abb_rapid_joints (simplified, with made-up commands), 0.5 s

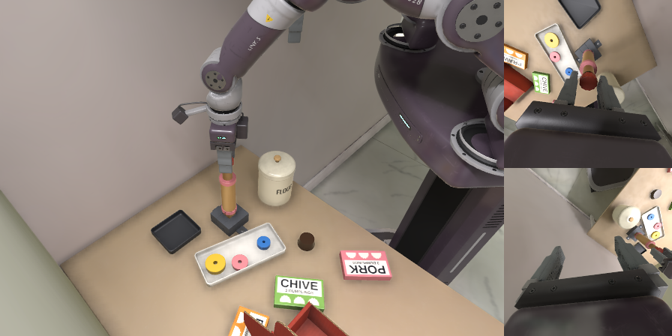R joints 12 -1 15 124 0 42 -12, 333 -246 406, 0 0 -100, 0 100 0, 94. L joints -20 48 16 79 0 37 -168, 499 28 231, 0 0 -100, -14 -99 0, 38. Torso joints 731. Base. Camera 488 588 783, -5 -69 -72, -100 6 1
T_ROB_R: MoveAbsJ [11.8,-0.8,15.2,123.7,0.0,41.9,-11.8], v10, fine, tool0;
T_ROB_R: g_MoveTo 94.0;
T_ROB_L: MoveAbsJ [-20.1,47.9,16.0,79.1,-0.2,37.0,-167.7], v10, fine, tool0;
T_ROB_L: g_MoveTo 37.8;
Set_torso [731.3];
Set_base [0.0,0.0,0.0];

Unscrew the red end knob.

T_ROB_L: MoveAbsJ [-20.0,47.6,16.1,79.3,0.0,36.6,-167.9], v10, fine, tool0;
T_ROB_L: g_MoveTo 21.1;
Set_base [0.0,-0.1,0.0];
